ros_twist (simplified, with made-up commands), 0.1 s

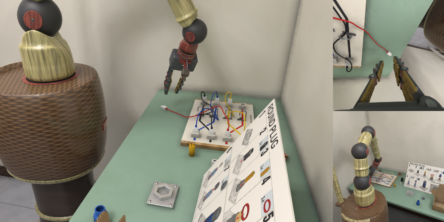R 445 159 112, -27 40 -88, -96 -19 21, 32. Camera 468 -887 531, -4 89 -45, 100 4 0

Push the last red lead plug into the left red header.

twist: {linear: {x: -0.031, y: 0.040, z: -0.043}, angular: {x: 0.11, y: -0.20, z: 0.69}}
gripper: {position: 0.032}
